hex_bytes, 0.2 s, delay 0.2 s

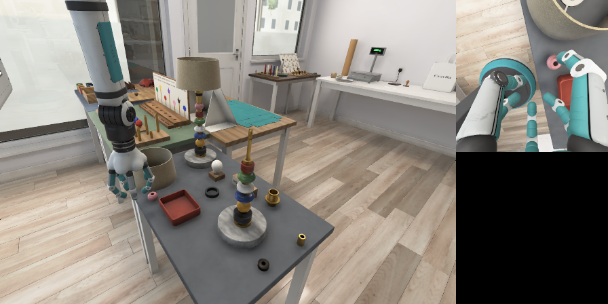R -283 439 542, 0 100 0, 87 0 -49, 45, tips 0 -30 147, 72 -24 147, 18 25 147, -18 25 147, -29 -9 147. Base. Camera 528, 2 48 88, 100 -4 0

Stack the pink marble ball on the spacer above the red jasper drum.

83C8547A07FF7FC3F4B6E8008008007B0819802800800800800800800800800800800800800
